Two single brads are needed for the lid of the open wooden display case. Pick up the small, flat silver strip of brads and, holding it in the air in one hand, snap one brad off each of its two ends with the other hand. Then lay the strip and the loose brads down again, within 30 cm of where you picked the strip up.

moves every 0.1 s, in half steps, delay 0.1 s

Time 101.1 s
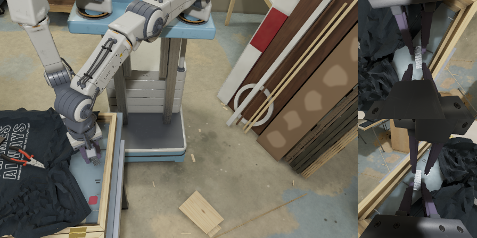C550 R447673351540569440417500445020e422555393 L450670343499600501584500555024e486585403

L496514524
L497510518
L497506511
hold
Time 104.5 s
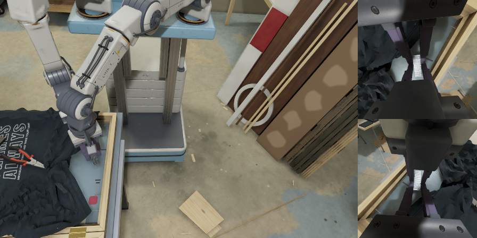C550 R447671351540569440417500445020e422554394 L449674347499600501584500555024e484581404

R500498500
R500496500
hold
hold
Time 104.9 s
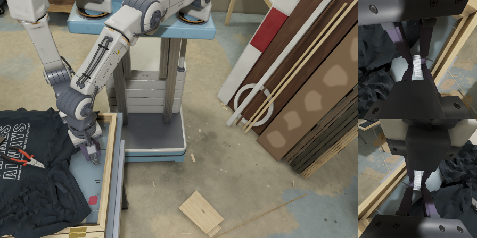C550 R447671351540569440417500445020e422554394 L449674347499600501584500555024e484581404

R500498500
L500502500500500500495
hold
hold
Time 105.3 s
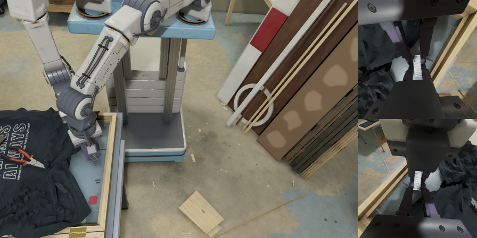C550 R447671351540569440417500445020e422553394 L449674347499600501584500555020e484581404

hold
hold
hold
R500498500500500500505
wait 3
R499500503
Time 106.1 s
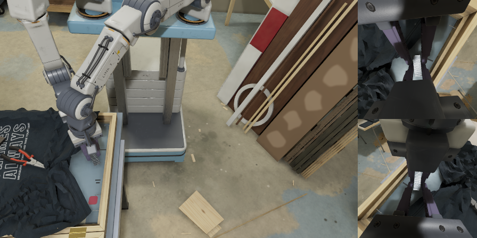C550 R447671351540569440417500445025e422553394 L449674347499600501584500555020e484581404

R499500506 L500500500
R495498510
R492496514
R489490516495500496500 L500498500
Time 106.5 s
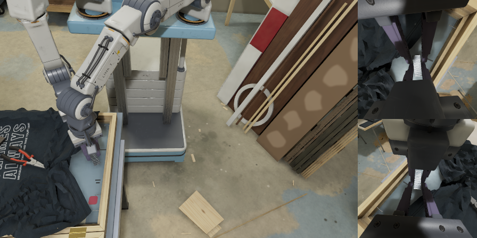C550 R446670352540569440417500445025e422553394 L449674347499600501584500555020e484581404

R491484515488500491500
R491476512480502486500 L500496500
R493472511476502484500 L500494500
R495470508474500485500 L500492500
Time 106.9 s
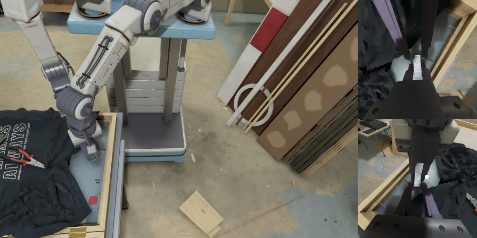C550 R445667354543562435416500445025e418554394 L449674347499600501584500555020e484581404

R497476507477500486500 L500492500
R498482504484500489500 L500492500
L500492500
R498496501 L500492500
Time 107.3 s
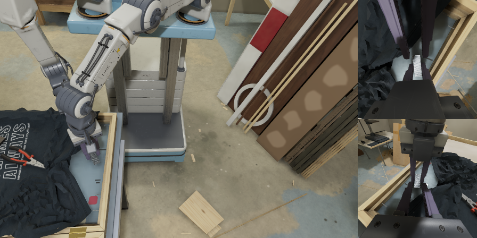C550 R444664356547551428416500445025e412558394 L449672347499600501584500555020e484580404

L500492500
hold
hold
hold
